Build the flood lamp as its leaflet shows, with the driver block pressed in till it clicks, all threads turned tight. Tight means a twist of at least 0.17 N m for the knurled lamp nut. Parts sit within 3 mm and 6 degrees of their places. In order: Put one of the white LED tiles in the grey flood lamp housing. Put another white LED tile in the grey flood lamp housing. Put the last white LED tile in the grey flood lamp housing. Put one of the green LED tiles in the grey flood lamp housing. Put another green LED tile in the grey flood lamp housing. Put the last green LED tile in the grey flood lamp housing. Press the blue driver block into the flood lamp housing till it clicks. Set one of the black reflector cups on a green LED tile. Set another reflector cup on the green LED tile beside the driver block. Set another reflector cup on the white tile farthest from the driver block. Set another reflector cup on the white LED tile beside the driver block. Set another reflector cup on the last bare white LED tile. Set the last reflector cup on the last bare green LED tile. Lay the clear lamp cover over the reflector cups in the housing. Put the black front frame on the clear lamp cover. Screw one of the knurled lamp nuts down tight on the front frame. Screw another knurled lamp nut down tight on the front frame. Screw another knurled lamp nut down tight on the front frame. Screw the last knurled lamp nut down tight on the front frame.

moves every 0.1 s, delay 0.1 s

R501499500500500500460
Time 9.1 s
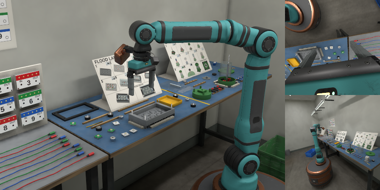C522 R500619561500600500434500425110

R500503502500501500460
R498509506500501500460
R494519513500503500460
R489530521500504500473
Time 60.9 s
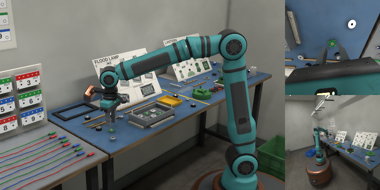C522 R464676601500600500456500410036

R501510500
R501518500
R500522500
R501521500
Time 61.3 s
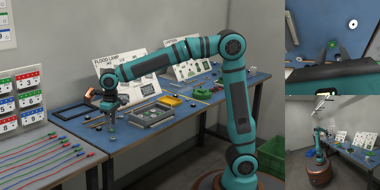C522 R464680601500600500456500410040

R501516500
R501509500500500501500
hold
hold
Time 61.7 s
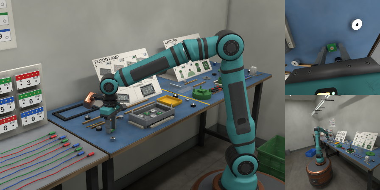C522 R464685601500600500456500410040

hold
hold
R501499501500500500460
hold
hold
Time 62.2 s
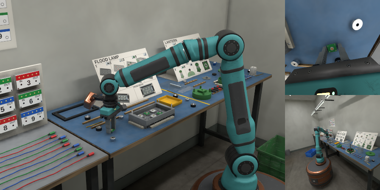C522 R464685601500600500456500410027

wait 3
R502490500
R502480500
R503463500500499500500
R506451502500496500500
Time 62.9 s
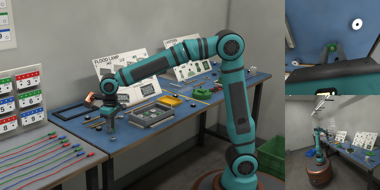C522 R464684601500600500456500410027

R518445508500486500500
R532448516500474500500
R547459524500462500500
R557472529500453500500
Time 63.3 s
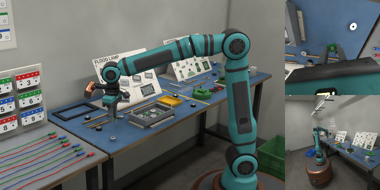C522 R466671602500600500462500407027

R563484532500449500500
R566493533500446500500
R566500533500446500500
R564507532500447500500
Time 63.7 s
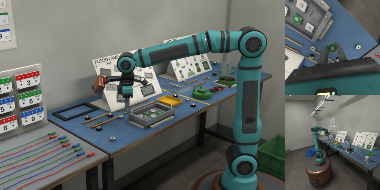C522 R483662611500600500510500400027

R557516528500454500500
R546524523500462499500
R531527515500476499500
R516526508
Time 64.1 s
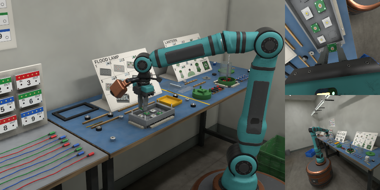C522 R503666621499600500564500423027

R507518503501495500500
hold
hold
hold
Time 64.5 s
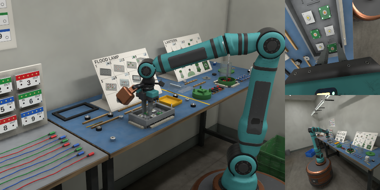C522 R507673623500600500572500431027

hold
R501505499499500500500
R501512499
R501516499
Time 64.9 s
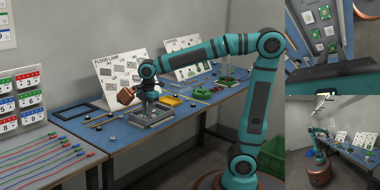C522 R507674623500600500572500431027

R501516499
R501512499
R501509500
R501505500
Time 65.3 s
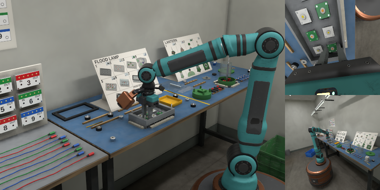C522 R507678623500600499572500431027

hold
hold
hold
R501499500500500500510
R501499500500500500509
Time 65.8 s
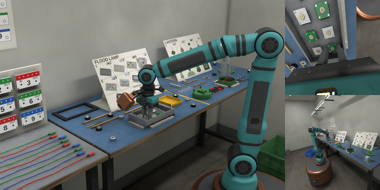C522 R507680623500600499572500431027

hold
hold
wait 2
R501493500
R501486500
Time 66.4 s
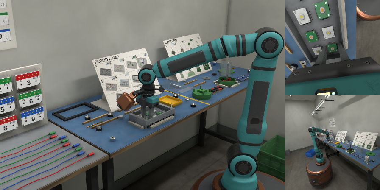C522 R507680623500600499572500431036

R501474500
R501465500
R501460500
R501459500
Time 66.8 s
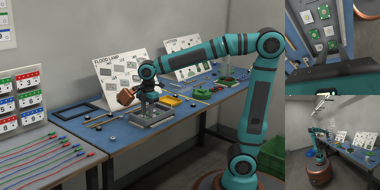C522 R507674623500600499572500431036

R501465500
R501472499501500500500
R501483499
hold
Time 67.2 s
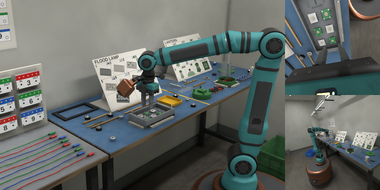C522 R507663623500600500572500431036

R501496500
hold
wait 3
B500494500
B499483500
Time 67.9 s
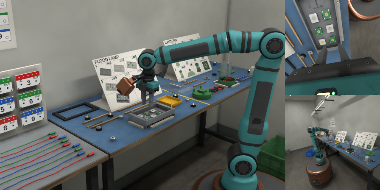C522 R507661623500600500572500431036

B499469500
B498458500
B498448500
B497440500
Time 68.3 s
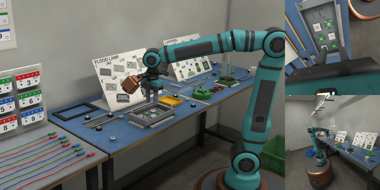C522 R514661631500600500572500431036

B497433499
B497429499
B497428500
B497431500
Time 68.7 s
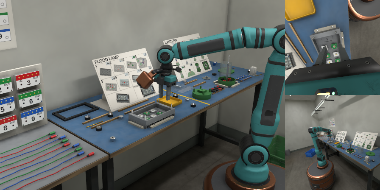C522 R532661649500600500572500431036

B497435500
B497441499
B498450500
B498461500
